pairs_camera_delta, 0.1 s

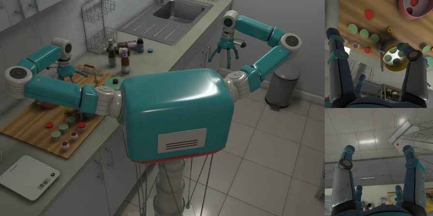R 312 -252 1623, -2 75 66, -98 12 -17, 126, tips 0 -73 123, 72 0 123, 0 72 123, -72 0 123. L -443 -106 1522, -3 75 66, -69 -49 53, 102, tips 0 58 123, 94 0 110, 0 -58 123, -96 0 108. Base. Camera 1167, 2 -75 -66

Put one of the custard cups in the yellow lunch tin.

L: position x=-21 y=+49 z=+7 rotation rx=+0.4 ry=-16.2 rz=-14.2 grip=-15 thumb thumb_x=+0 thumb_y=-5 thumb_z=+0 index index_x=+2 index_y=+0 index_z=-2 middle middle_x=+0 middle_y=+12 middle_z=+0 ring ring_x=+0 ring_y=+0 ring_z=+0 | base forward=+0 left=+0 turn_left=+0.0
